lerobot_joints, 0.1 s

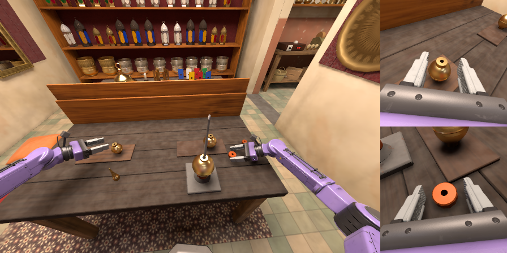R joints 53 51 116 71 -28 -72 114, 593 -210 23, 15 85 -50, 98 -18 0, 70. L joints 85 93 75 86 7 -52 95, 539 482 121, 72 -61 -34, -65 -76 0, 53. Torso joints 622. Base. Head 4 41. Camera 134 6 622, 75 5 -66, 7 -100 0
{"right_j1.pos": 52.9, "right_j2.pos": 50.7, "right_j3.pos": 116.1, "right_j4.pos": 70.7, "right_j5.pos": -28.4, "right_j6.pos": -72.2, "right_j7.pos": 113.7, "right_grip.pos": 74, "left_j1.pos": 84.6, "left_j2.pos": 93.2, "left_j3.pos": 75.4, "left_j4.pos": 85.9, "left_j5.pos": 6.9, "left_j6.pos": -52.3, "left_j7.pos": 95.1, "left_grip.pos": 57, "t1.pos": 622.0, "forward.pos": 0.0, "left.pos": 0.0, "turn_left.pos": 0.0, "pan.pos": 3.8, "tilt.pos": 41.3}

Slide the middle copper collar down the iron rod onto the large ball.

{"right_j1.pos": 52.9, "right_j2.pos": 50.7, "right_j3.pos": 116.1, "right_j4.pos": 70.7, "right_j5.pos": -28.4, "right_j6.pos": -72.2, "right_j7.pos": 113.7, "right_grip.pos": 32, "left_j1.pos": 84.6, "left_j2.pos": 93.3, "left_j3.pos": 75.4, "left_j4.pos": 86.0, "left_j5.pos": 6.8, "left_j6.pos": -52.2, "left_j7.pos": 95.2, "left_grip.pos": 57, "t1.pos": 622.0, "forward.pos": 0.0, "left.pos": 0.0, "turn_left.pos": 0.0, "pan.pos": 3.7, "tilt.pos": 41.3}
